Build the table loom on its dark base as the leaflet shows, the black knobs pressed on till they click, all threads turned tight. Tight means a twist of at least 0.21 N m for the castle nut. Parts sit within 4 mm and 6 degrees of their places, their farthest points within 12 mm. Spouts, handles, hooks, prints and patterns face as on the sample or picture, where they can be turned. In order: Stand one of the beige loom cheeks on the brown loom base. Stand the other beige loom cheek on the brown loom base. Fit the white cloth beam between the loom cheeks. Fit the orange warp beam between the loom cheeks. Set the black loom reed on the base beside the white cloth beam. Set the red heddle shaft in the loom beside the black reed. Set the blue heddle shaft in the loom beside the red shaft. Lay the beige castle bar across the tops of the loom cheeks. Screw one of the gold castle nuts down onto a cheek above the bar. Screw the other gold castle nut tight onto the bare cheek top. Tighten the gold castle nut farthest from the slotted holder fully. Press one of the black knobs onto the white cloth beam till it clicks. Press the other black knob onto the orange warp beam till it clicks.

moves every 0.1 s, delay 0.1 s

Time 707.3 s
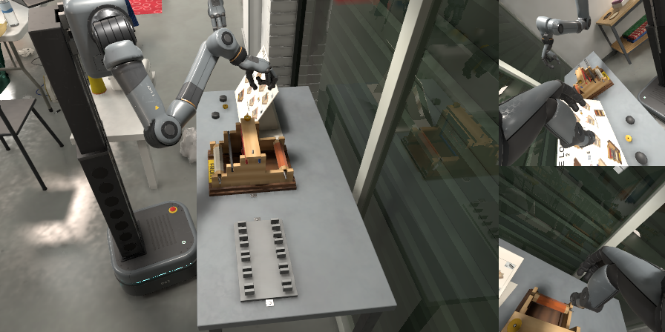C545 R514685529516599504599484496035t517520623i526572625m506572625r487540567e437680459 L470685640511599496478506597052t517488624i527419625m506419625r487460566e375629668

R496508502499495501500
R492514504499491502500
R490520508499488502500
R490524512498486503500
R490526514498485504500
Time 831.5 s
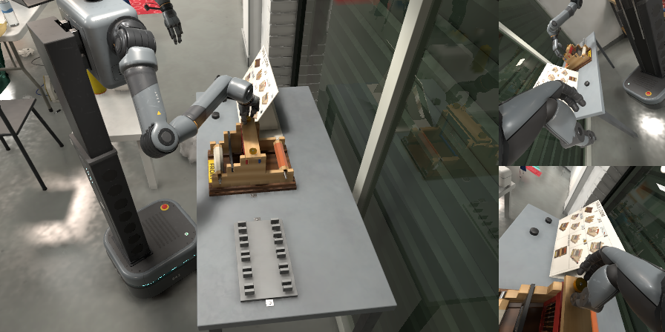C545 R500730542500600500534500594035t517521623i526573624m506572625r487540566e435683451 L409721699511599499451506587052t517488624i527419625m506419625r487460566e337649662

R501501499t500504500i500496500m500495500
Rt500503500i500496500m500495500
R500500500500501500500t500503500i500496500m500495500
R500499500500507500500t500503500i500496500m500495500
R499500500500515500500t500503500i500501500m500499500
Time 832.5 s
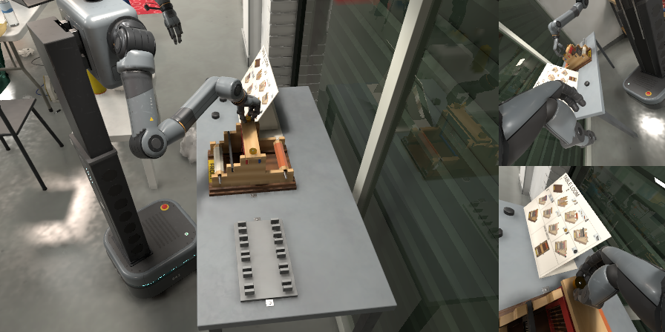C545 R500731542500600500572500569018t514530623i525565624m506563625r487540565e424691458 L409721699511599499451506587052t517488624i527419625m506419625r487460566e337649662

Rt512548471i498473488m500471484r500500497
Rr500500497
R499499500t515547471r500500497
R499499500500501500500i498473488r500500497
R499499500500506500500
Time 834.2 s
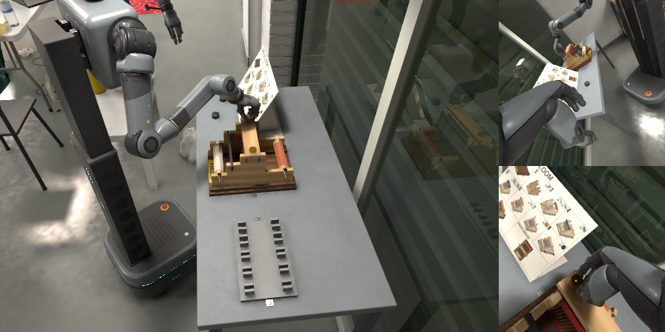C545 R501730541501600500588499547005t512536622i525567626m506547619r486543557e417697466 L409721699511599499451506587052t517488624i527419625m506419625r487460566e337649662

Rt501499500i500501500
Rt502495500i500504500m500510502r500500502
Rt503488502i501509500m500523505r500499505
Rt504488502m500528506r500498506
Rt503493502i500502500m500530507r500499506
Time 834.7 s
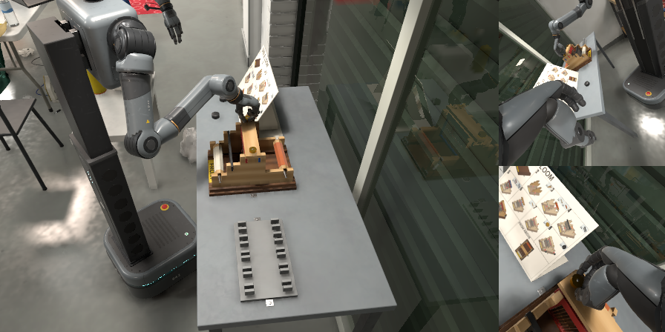C545 R500730541500600500588500547017t514529622i526573625m506552618r487541559e417697466 L409721699511599500451506587052t517488624i527419625m506419625r487460566e337649662

Ri500497500m500519503r500500505
Ri500495500m500500501
R500500498i500495500m500492500r500500502 L501499499
Rm500491500
Rt500501500i500497500m500498500
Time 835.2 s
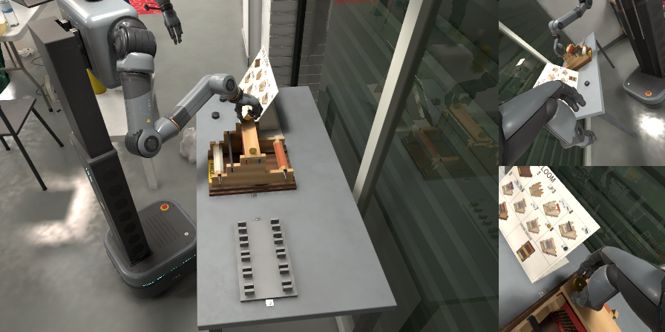C545 R500730543500600500588500548036t517522624i526573625m506576625r487540566e417697466 L409721699511599499451506587052t517488624i527419625m506419625r487460566e337649662

R500500501500499500500m500499500
R500500502500497500500t501507499i500496499m500497499r500500499
R500499501500495500500t500501500i500500499m500497500r500500501
R500499500500494500500i500501500m500498500
R500499500500487500500r500500501 L499500500
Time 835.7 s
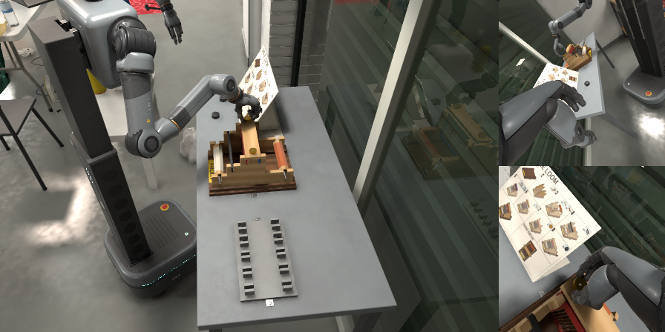C545 R500730543500600500586500551027t517526623i525568624m506570624r487540566e418696465 L409721699511599499451506587052t517488624i527419625m506419625r487460566e337649662

R499500500500480500500 L499500500
R500500500500478500500
R501500500500480500500
R500500500500487500500
R500499500500494501500
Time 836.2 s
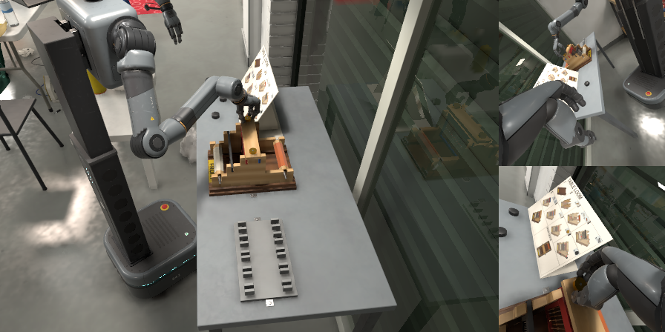C545 R500730543500600500564500577030t517524624i526570625m506570625r487540567e426690457 L409721699511599499451506587052t517488624i527419625m506419625r487460566e337649662

hold
hold
hold
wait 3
R500501500
hold
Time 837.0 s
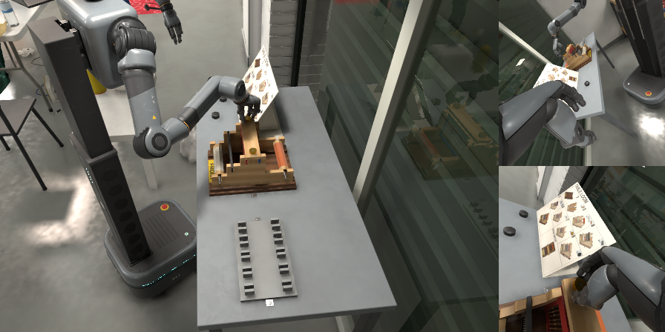C545 R500730542500600500560500580030t517524624i526570625m506570625r487540567e428688455 L409721699511599499451506587052t517488624i527419625m506419625r487460566e337649662

hold
hold
R500500499t500504499i500498499m500498499
Rt501516496i499492498m500493497r500500498
R500500499t500505500i500495500m500495500r500500499
Rt500497501
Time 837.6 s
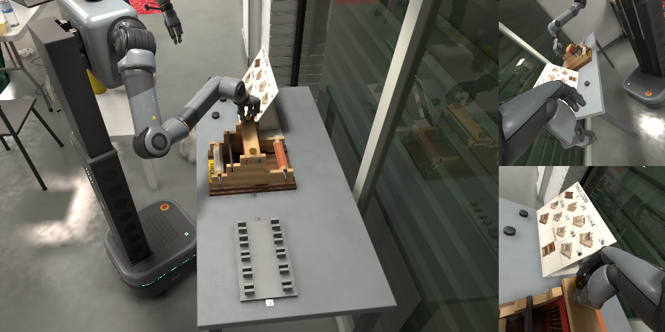C545 R500731542499600500560500580021t517529623i525567624m506566623r487540566e428688455 L409721699511599499451506587052t517488624i527419625m506419625r487460566e337649662

Rt501505499i500498500m500499500
R501501500t503528489i499488496m500490495r500500498
Rt506545477i498478491m500481490r500500497
Rt508548471i498475489m500479489
Rt509548472i498473489m500478489r500500497
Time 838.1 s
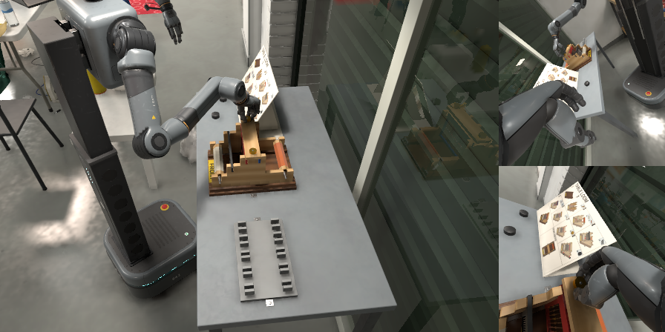C545 R500731542499600500560500580017t515531622i525565624m506563623r487540564e428688455 L409721699511599499451506587052t517488624i527419625m506419625r487460566e337649662

R501499501500501499500t509547471i498472488m500477489r500500497
R501499501500506499500
R500500501500513500500t510546473i498474489m500479489r500500497
R500500500500521500500t510542477i498477490m500481490
R500500500500525500500t511539480i498479492m500482491r500501497
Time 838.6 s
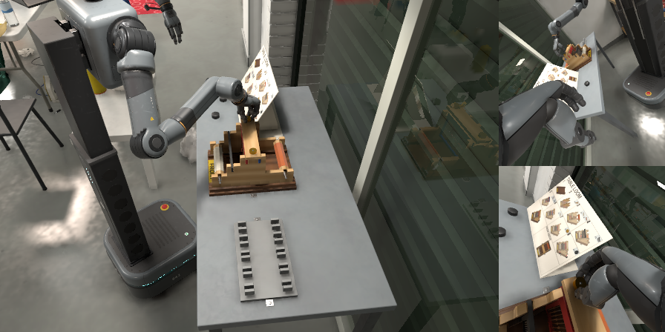C545 R500731542500600500571500571016t512531622i525564624m506563623r487540560e425691457 L409721699511599499451506587052t517488624i527419625m506419625r487460566e337649662

R500500500500522500500t512536483i498482493m500483492
R501500500500517500500t514534485i499483494
R500500500500510500500t514533486i499484494m500484493r500501499
Rt515532486m500487494
Rt515531487m500488495r500502499
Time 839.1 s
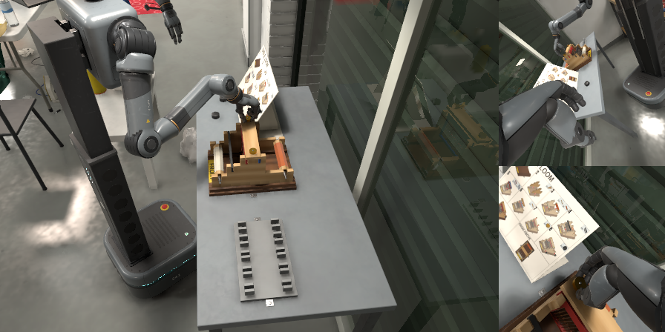C545 R500730542500600501588499547016t510531622i525565624m506562623r487541557e417697467 L409721699511599499451506587052t517488624i527419625m506419625r487460566e337649662

Rm500489495
R500500501500502500500t515531487m500488495
R500500501500508500500t515532487i498482494
R500500501500514500500t516533486
R499500501500516501500
R499500502500516501500t516532486m500491496
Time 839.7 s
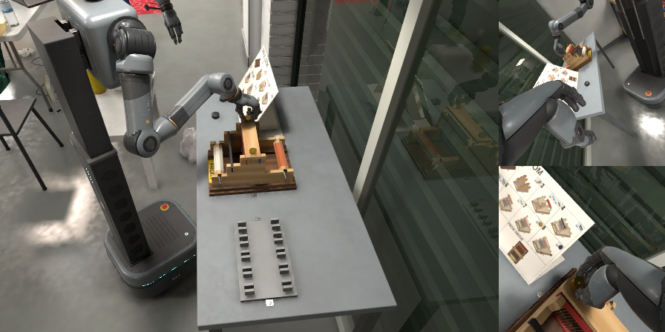C545 R500730542501600500593499537015t512531622i525566624m506560623r486543556e416699470 L409721699511599499451506587052t517488624i527419625m506419625r487460566e337649662

R499500505500510500500t512526488i498483494m500500501
Rt511520492i498484495m500503501
Rt511517494i498486496m500504502
Rt511516494m500502500 L500501502
Rt508512496i499488496
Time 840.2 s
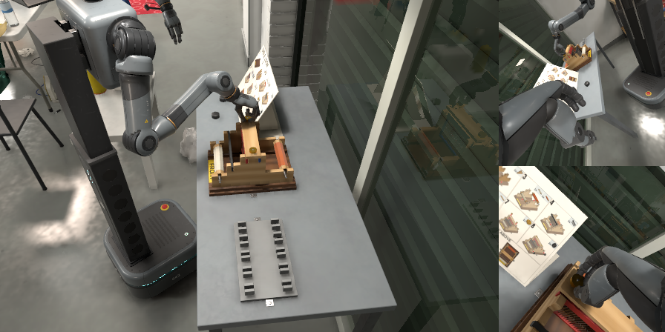C545 R500730541500600500597500523012t516533623i525568625m506555621r486543556e413701474 L409721699511599500451506587052t517488624i527419625m506419625r487460566e337649662

R500499505501498500500t502505499i500496499m500499500
R500499505501496500500t499501500i500501500m500499500
R499498505500493500500t499501499i500502500m500501500 L500501501
R499498504500492500500t500500499i500503500m500502500
R500498504501492500500t501499499i500503500m500503500
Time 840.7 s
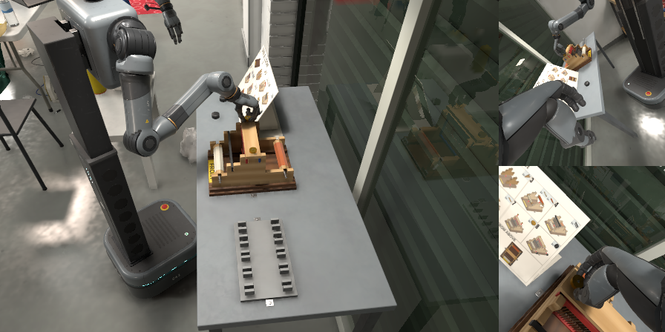C545 R500730542500600500595500530016t515530623i526570625m506555621r486543556e414700473 L409721699511599499451506587052t517488624i527419625m506419625r487460566e337649662

R500498504501494500500t501494500i500505500m500509501r500499502
Rt502490501i501506500m500518503r500498505
Rt502490501i500503500m500520504r500497506
Rt501495501i500499500m500515503r500498507
Rm500504502r500499505 L501500500
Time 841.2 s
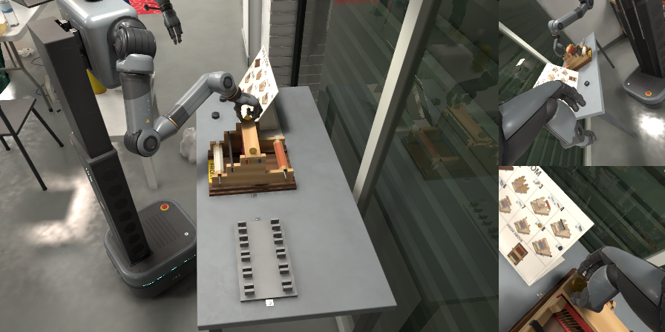C545 R500730543500600501593500536038t517520623i526576625m506574624r487541561e416699471 L408721699511599499451506587052t517488624i527419625m506419625r487460566e337649662

R500500498t500501500i500498500m500498501r500500504
Rm500496500
R500500498
hold
hold
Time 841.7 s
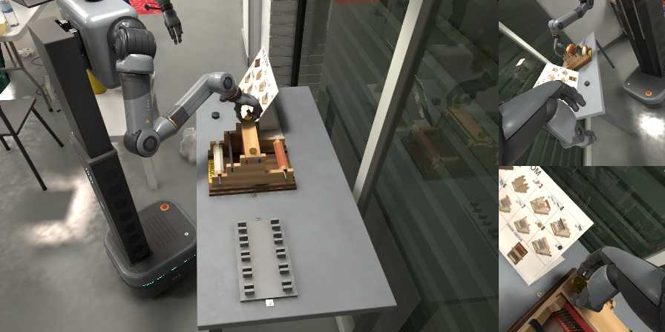C545 R500730542500600501593500536037t517520623i526573625m506573625r487540566e415699470 L409721699511599499451506587052t517488624i527419625m506419625r487460566e337649662

hold
hold
R499491500 L499500500
R498482502500499500500t500497500i500503500m500504500 L499500500
R494482511499495499500t500491500i501509500m500509500
R488488521499491499500t500491500i501509500m500509500
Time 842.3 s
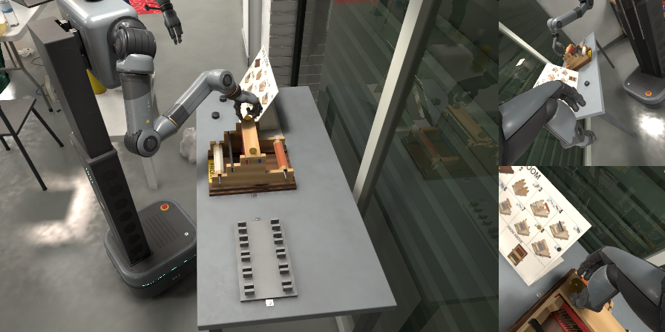C545 R500726542500600500593500536038t517520623i526574625m506574624r487540566e416699470 L409721699511599499451506587052t517488624i527419625m506419625r487460566e337649662

R481494531499486498500m500506500
R477500538499483498500
R475501541498482498500
R475501541498482497500
R475503540499482497500
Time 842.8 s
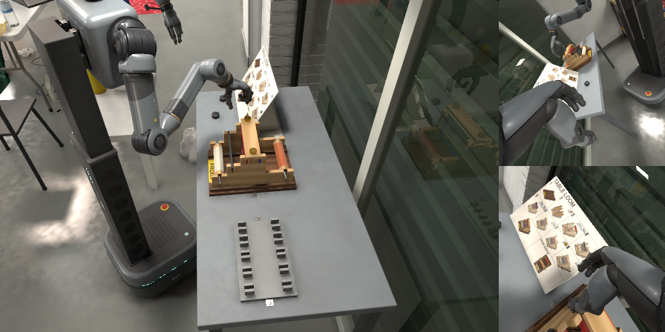C545 R490723560504600498580498560055t517511623i527583625m506583625r487540566e422700473 L409721699511599499451506587052t517488624i527419625m506419625r487460566e337649662

R476505539499482498500
R478511536499483498500
R480517533499483498500
R481523531499483498500
R482528529499483498500
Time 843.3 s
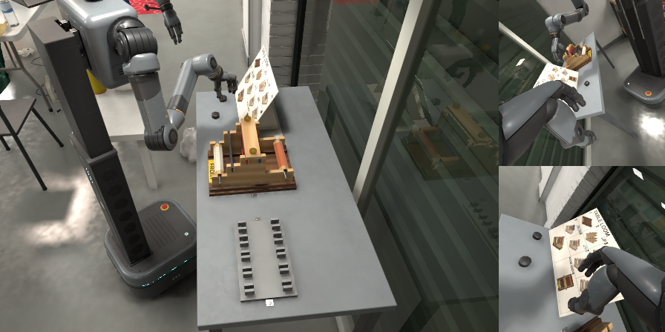C545 R477728580511599497555497583055t517511623i527583625m506583625r487540566e430702480 L409721699511599499451506587052t517488624i527419625m506419625r487460566e337649662

R483531527499483498500
R484532526499483498500
R484532526499483498500
R484531527499484498500
R483531527500484498500
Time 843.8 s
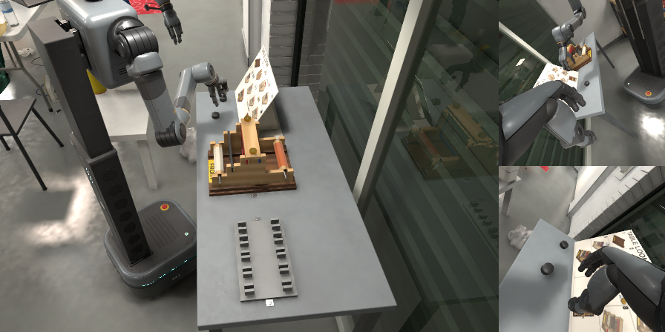C545 R469743594516599498528498596055t517511623i527583625m506583625r487540566e436703486 L409721699511599499451506587052t517488624i527419625m506419625r487460566e337649662

R483531526500483498500
R485530525499484498500
R487526523499486498500
R490518516500490499500
R494511509500495500500
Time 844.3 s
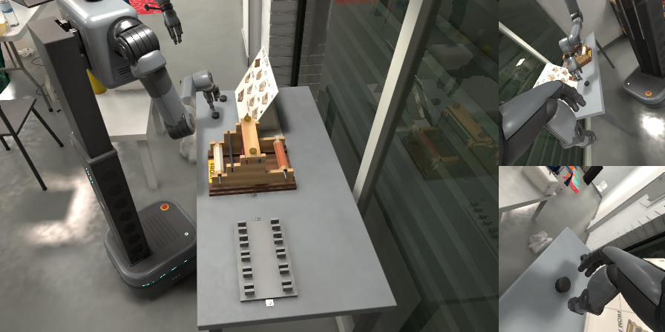C545 R459761610521598501495500600055t517511623i527583625m506583625r487540566e443703498 L409721699511599499451506587052t517488624i527419625m506419625r487460566e337649662

R497505504500498500500
R499502501500499500500
hold
R500500500
hold
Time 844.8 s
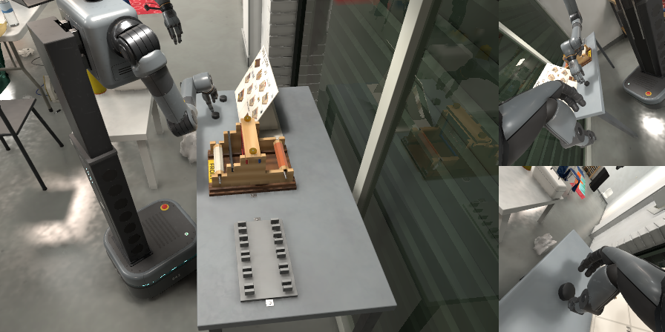C545 R457764613521598502490500599055t517511623i527583625m506583625r487540566e444703501 L409721699511599499451506587052t517488624i527419625m506419625r487460566e337649662

hold
hold
hold
R500500501
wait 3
R502503500t500501500i500499500m500499500
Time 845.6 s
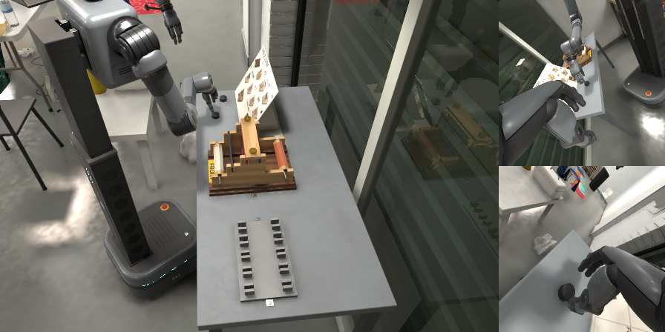C545 R457764613521598502490500599055t517511623i527583625m506583625r487540566e444703501 L409721699511599499451506587052t517488624i527419625m506419625r487460566e337649662

R503507500
R504513500
R505519501
R506521501
R506520501
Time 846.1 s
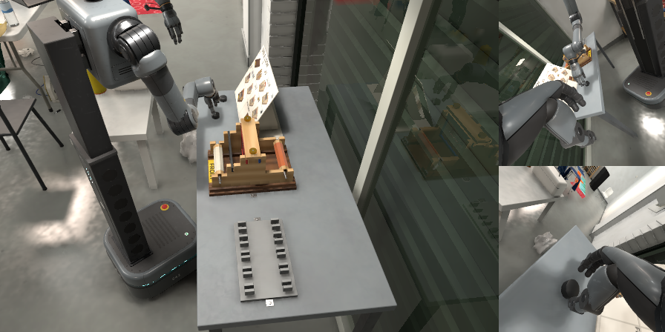C545 R460771614521598502490500599054t517512623i527582625m506582625r487540566e444703503 L409721699511599499451506587052t517488624i527419625m506419625r487460566e337649662

R505517500501500500500
R503512500
hold
R500501500
Rt500503500i500497500m500497500
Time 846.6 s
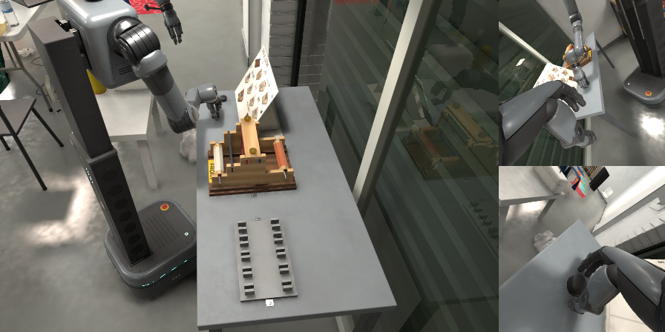C545 R462778614521598503490499599054t517512623i527582625m506582625r487540566e443703505 L409721699511599499451506587052t517488624i527419625m506419625r487460566e337649662

Rt500509500i499492500m500492500
Rt500512500i499488500m500488500
Rt500511500i499488500m500488500
Rt500510500i499487500m500488500
Rt500507499i500494499m500497499
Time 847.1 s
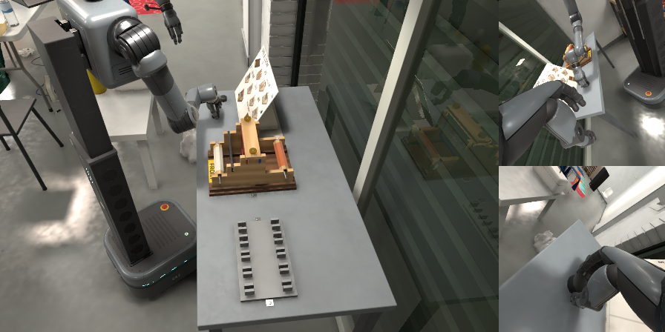C545 R462778614521598503490499599033t517521624i526571625m506570625r487540566e443703505 L409721699511599499451506587052t517488624i527419625m506419625r487460566e337649662

Rt503529491i499485495m500489495r500500498
Rt505541484i499481493m500485492r500500497
Rt505538485
Rt505539484i498476492m500481492r500500497
Ri498475492r500500497
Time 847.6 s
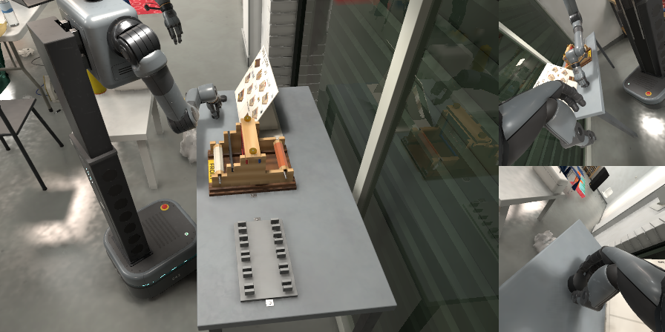C545 R462778614521598503490499599029t517524623i526571625m506568624r487540564e443703505 L409721699511599499451506587052t517488624i527419625m506419625r487460566e337649662

hold
Rr500500497
R500498500
R500491499500500501500
R501483496501500501500r500501498
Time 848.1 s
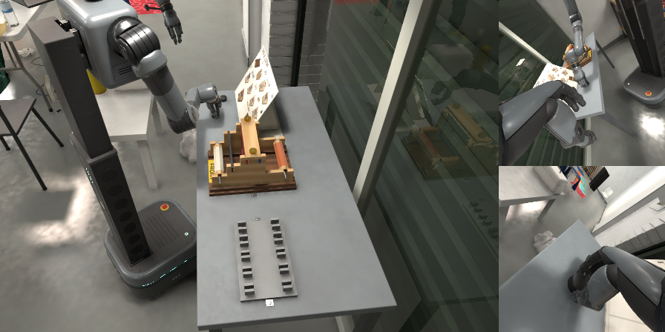C545 R461777614521598503490499599029t516524623i526571625m506568624r487540560e443703505 L409721699511599499451506587052t517488624i527419625m506419625r487460566e337649662

R503475483504503503500
R504471468507506506500
R505469460509507508500t506540482i498474491m500480491r500501499
R505469457510507509500t507545479i498471490m500478490
R505469457510508509500t508549474i497468488m500475488r500501499
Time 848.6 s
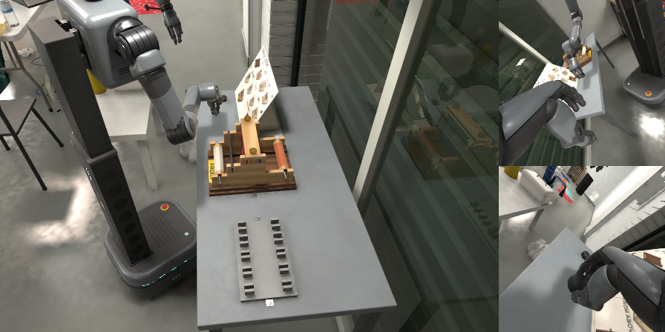C545 R463764602513599511498489599029t517524623i526571625m506568624r487542558e443701487 L409721699511599499451506587052t517488624i527419625m506419625r487460566e337649662

R505469458510508509500t508550472i497467487m500474487r500501499
R505469458510507509500
R505470457510507509500m500475488
R505471456510508509500
R505472456510508509500
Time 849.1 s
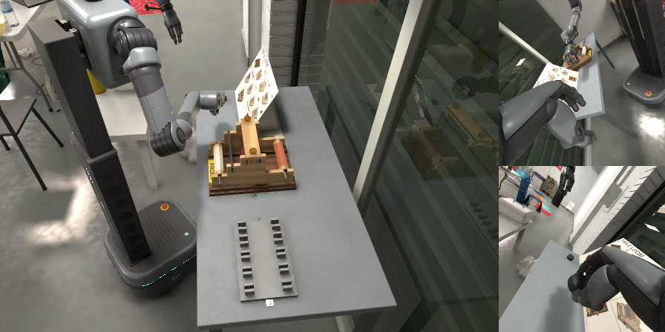C545 R465745577498595531517470594028t516525623i526571625m506568624r486543556e440688459 L409721699511599499451506587052t517488624i527419625m506419625r487460566e337649662

R504477455510507509500
R505484454511507509500
R505491451511508509500
R506497449510508509500
R506500448510508509500
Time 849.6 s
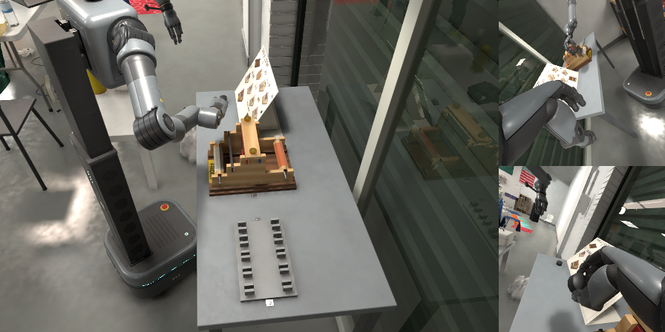C545 R467735552489586550537457582028t516525623i526571625m506568624r486543556e438662438 L409721699511599499451506587052t517488624i527419625m506419625r487460566e337649662

R506502447510508509500
R506502446510508510500
R506502446510508509500
R506503446511508509500
R505503446511507509500
